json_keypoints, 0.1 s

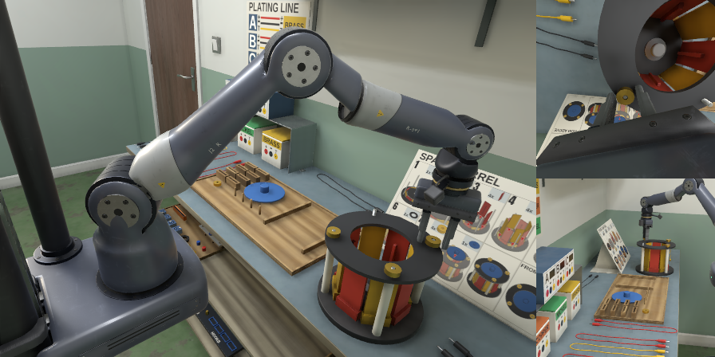R 562 -327 190, 0 0 -100, -40 92 0, 36. Base. Camera -73 -557 605, 56 70 -45, 79 -61 4
{"arm": {"points": [562.0, -327.0, 310.2, 573.2, -352.9, 190.3, 551.1, -301.4, 190.2]}, "base": [0.0, 0.0, 0.000]}

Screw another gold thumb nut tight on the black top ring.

{"arm": {"points": [562.1, -327.5, 310.4, 583.9, -345.2, 190.4, 540.4, -309.8, 190.4]}, "base": [0.0, -0.1, 0.000]}
